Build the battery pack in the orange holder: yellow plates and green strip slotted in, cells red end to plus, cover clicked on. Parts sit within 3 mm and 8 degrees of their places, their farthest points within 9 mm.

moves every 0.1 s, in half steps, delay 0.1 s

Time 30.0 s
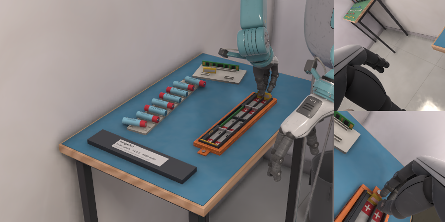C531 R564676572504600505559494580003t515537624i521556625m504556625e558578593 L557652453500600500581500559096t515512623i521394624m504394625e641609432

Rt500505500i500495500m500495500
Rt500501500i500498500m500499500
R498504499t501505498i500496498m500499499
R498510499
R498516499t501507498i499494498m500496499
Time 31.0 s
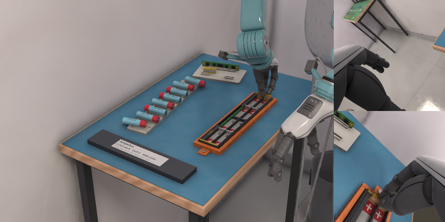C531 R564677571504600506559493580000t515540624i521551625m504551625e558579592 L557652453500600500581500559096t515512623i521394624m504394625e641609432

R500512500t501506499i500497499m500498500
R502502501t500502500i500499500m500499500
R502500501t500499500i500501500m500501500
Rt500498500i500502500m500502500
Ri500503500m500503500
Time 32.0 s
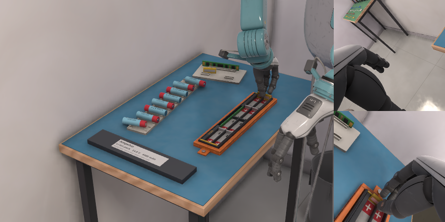C531 R564677572504600505560494580011t515533624i521559625m504558625e558578593 L557652454500600500581500559096t515512623i521394624m504394625e641609432

Rt500501500
R500498500
R500488500
R498476503500498500500
R491470511500496500500
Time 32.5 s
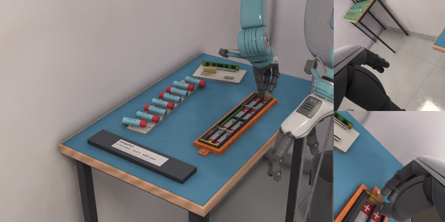C531 R564674572504600505559494580012t515533624i521560625m504560625e557577594 L557652453500600500581500559096t515512623i521394624m504394625e641609432

R481470523500494500500
R466482543500490500500
R453494560500486500500
R443500573500480500500
R440500578500476500500
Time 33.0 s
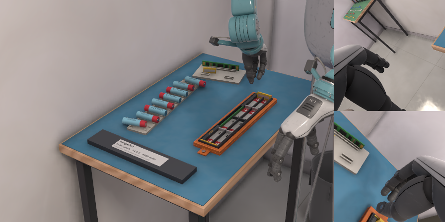C531 R554670584503600505550494587012t515533624i521560625m504560625e550566597 L557652454500600500581500559096t515512623i521394624m504394625e641609432

R440500578500474500500
R440500578500474500500
R440498578500474500500
R440498578500476500500
R443500573500478500500
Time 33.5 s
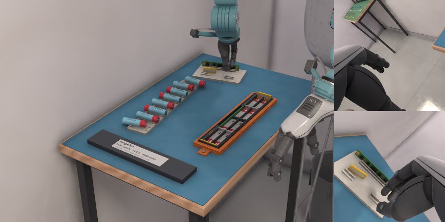C531 R539670603502600505530494595012t515533624i521560625m504560625e544558598 L557652453500600500581500559096t515512623i521394624m504394625e641609432

R450500565502482501500
R463498548502488501500
R477498530500494500500
R489500514
hold
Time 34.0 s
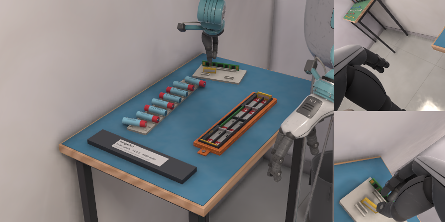C531 R529670617502600505518494598012t515533624i521560625m504560625e541555598 L557652453500600500581500559096t515512623i521394624m504394625e641609432

R501500498502500501500
R501500498
hold
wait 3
R501502498
hold
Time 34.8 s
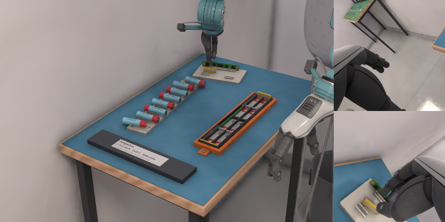C531 R529670617501600506518494598012t515533624i521560625m504560625e542556598 L557652453500600500581500559096t515512623i521394624m504394625e641609432

hold
hold
R499510502
R501520503
R502530501e526534500
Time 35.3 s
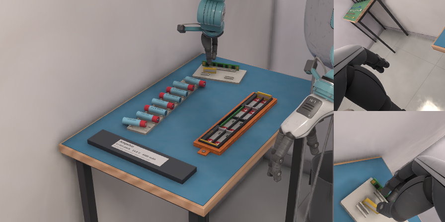C531 R529672617501600506518494598012t515533624i521560625m504560625e543558598 L557652453500600500581500559096t515512623i521394624m504394625e641609432

R503532499
R502526501
R498518499
R500512500
R500508500
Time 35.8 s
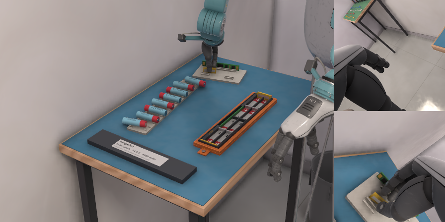C531 R529678617501600506518494598012t515533624i521560625m504560625e547565597 L557652453500600500581500559096t515512623i521394624m504394625e641609432

hold
hold
Rt500502500i500497500m500498500
Rt500504500i500495500m500495500
Rt500504500i500495500
Rt500504500i500494500m500495500
